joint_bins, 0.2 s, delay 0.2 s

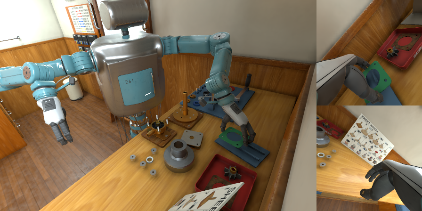R joints 128 87 -107 130 -106 72 -135, 437 -360 1043, 0 0 -100, 100 -1 0, 33, tips 15 23 125, 24 71 125, 7 71 125. L joints 105 35 -111 87 57 -60 78, 637 217 918, 1 3 -100, -98 -21 -1, 86, tips 15 1 124, 24 -100 126, 6 -100 125. Torso joints 278. Base. Camera 959 -231 1397, -78 33 -54, 44 89 -9

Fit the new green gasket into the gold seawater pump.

128 128 128 128 128 128 128 89 128 128 128 128 128 128 128 128 128 134 121 132 154 129 103 157 190 128 128 128 128 128 128 128 128 128 128 128 128 128
